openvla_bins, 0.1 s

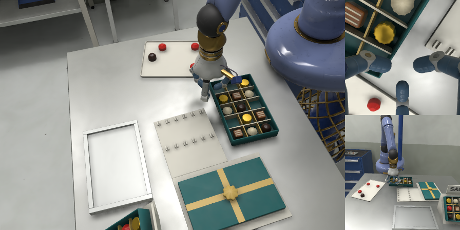R 106 -71 917, 6 58 81, -97 23 -9, 31, tips 0 -24 133, 20 12 133, -21 12 133. Camera 1657, -6 -58 -82

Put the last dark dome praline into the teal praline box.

115 117 137 128 128 128 56 128 128 128 128 128 128 128 128 128
